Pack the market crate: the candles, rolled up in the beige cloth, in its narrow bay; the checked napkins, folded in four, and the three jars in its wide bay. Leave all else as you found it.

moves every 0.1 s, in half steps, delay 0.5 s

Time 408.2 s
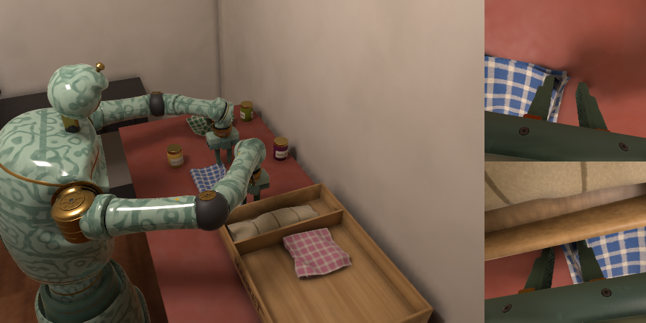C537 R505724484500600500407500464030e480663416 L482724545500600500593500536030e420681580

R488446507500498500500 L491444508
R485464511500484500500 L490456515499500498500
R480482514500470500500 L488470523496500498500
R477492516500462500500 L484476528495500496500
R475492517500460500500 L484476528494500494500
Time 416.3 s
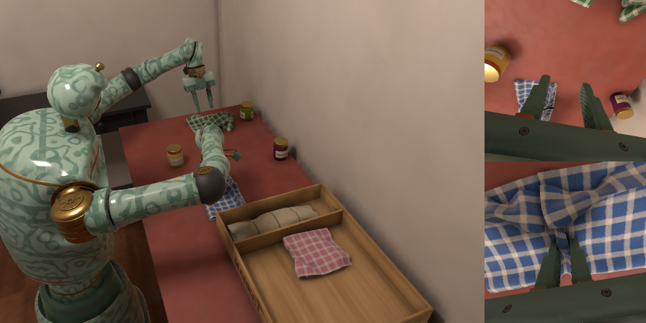C537 R474726507500600500538500407012e478659435 L464687579517596479593491536040e392667603

hold
hold
hold
hold
hold
hold
R499506498498500501496
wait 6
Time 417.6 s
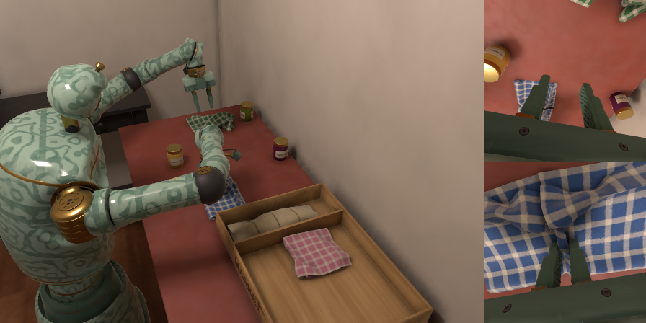C537 R474726507500600500538500407012e478659435 L464687578517596479593491536040e392667603

R501506497500502500496
R501506497500502500504
R501506497500500500504
hold
hold
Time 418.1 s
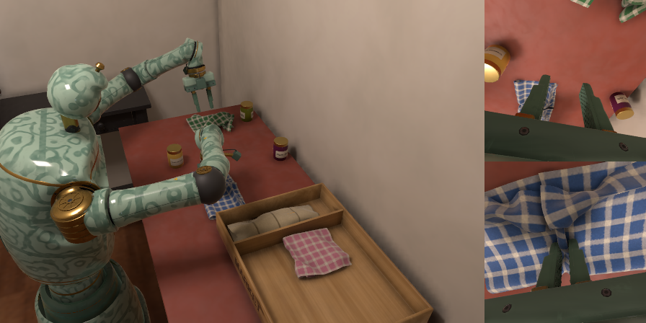C537 R474726507500600500538500407011e478659435 L464687578517596479593491536040e392667603

R499504498499500498490
R499498498
R499488498498500501500
R499476498
R499466498
